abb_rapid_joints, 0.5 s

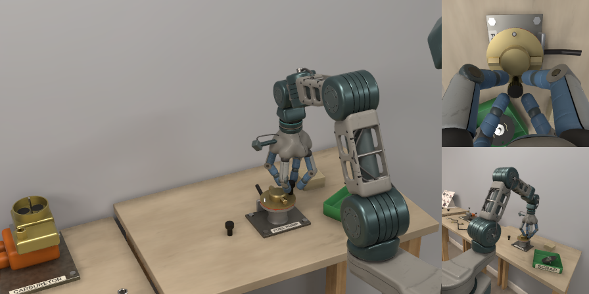R joints 8 15 18 99 0 62 45, 591 -179 113, 0 0 -100, 37 -93 0, 34, tips 0 -26 157, 26 0 157, 0 27 157, -26 0 157. Torso joints 590. Base. Camera -460 1125 1142, 62 -62 -48, -72 -69 -4
MoveAbsJ [8.2,15.3,18.2,99.4,-0.1,61.9,45.1], vmax, fine, tool0;
g_MoveTo 34.0;
Set_thumb [0.0,-26.3,157.0];
Set_index [26.4,0.0,157.1];
Set_middle [0.0,26.7,157.0];
Set_ring [-26.3,0.0,157.4];
Set_torso [590.1];
Set_base [0.0,0.0,0.0];

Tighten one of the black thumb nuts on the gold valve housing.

MoveAbsJ [16.7,3.4,17.4,100.4,-0.1,61.5,-14.6], vmax, fine, tool0;
g_MoveTo 33.9;
Set_thumb [0.0,-26.1,156.9];
Set_index [26.3,0.0,157.1];
Set_middle [0.0,26.7,156.9];
Set_ring [-25.8,0.0,156.7];
